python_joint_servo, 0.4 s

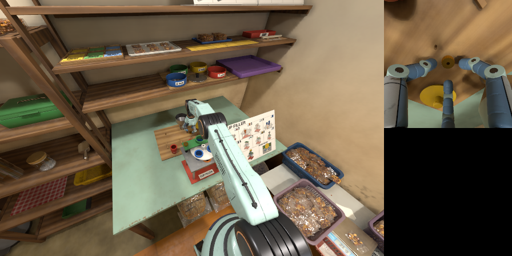R joints 9 73 37 1 60 -20, 710 -115 853, 9 -1 -100, 98 18 8, 42, tips 0 -29 146, 25 15 147, -25 15 146. Torso joints 320. Base. Head -24 44. Camera 43 176 1576, 65 -30 -70, -41 -91 0
arm.servo_j([0.159, 1.279, 0.654, 0.016, 1.050, -0.346])
arm.gripper.move(0.042)
arm.move_thumb(0.000, -0.029, 0.146)
arm.move_index(0.025, 0.015, 0.147)
arm.move_middle(-0.025, 0.015, 0.146)
torso.move(0.320)
base.move(0.000, 0.000, 0.000)
head.move(-0.425, 0.769)

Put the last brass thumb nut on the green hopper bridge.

arm.servo_j([0.159, 1.352, 0.581, 0.025, 1.048, -0.349])
arm.gripper.move(0.037)
arm.move_thumb(0.000, -0.028, 0.147)
arm.move_index(0.023, 0.013, 0.147)
arm.move_middle(-0.023, 0.013, 0.147)
head.move(-0.423, 0.769)
